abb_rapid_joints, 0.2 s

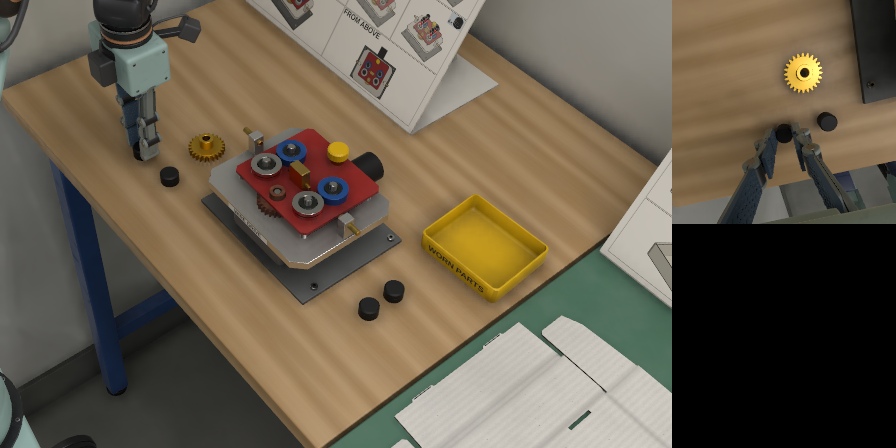R joints -28 28 15 104 -9 49 41, 398 313 32, 1 1 -100, 12 -99 -1, 24. Torso joints 284. Base. Camera 56 -583 939, 40 52 -75, 83 -56 6
MoveAbsJ [-28.1,27.8,15.4,103.9,-9.0,48.9,40.9], vmax, fine, tool0;
g_MoveTo 24.1;
Set_torso [284.4];
Set_base [0.0,0.0,0.0];

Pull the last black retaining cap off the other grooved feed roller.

MoveAbsJ [-28.0,28.4,15.2,104.1,-9.2,48.2,40.9], vmax, fine, tool0;
g_MoveTo 13.7;
Set_base [-0.1,-0.1,0.0];
